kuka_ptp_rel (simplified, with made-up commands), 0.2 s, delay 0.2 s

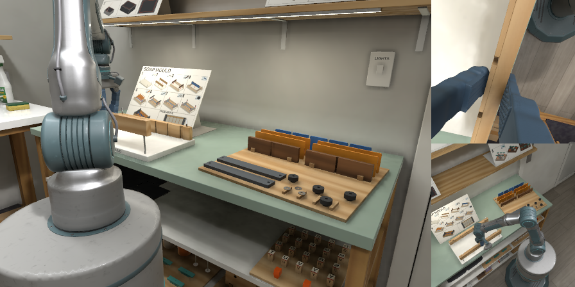R joints -34 12 114 0 54 -41, 405 255 121, 0 0 -100, -97 25 0, 19. Torso joints 104. Base. Camera -437 -474 359, 89 34 -30, 35 -94 1

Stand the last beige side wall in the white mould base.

PTP_REL {A1 0.02, A2 1.84, A3 1.43, A4 0.00, A5 -3.28, A6 -0.02}
GRIP(0.5)
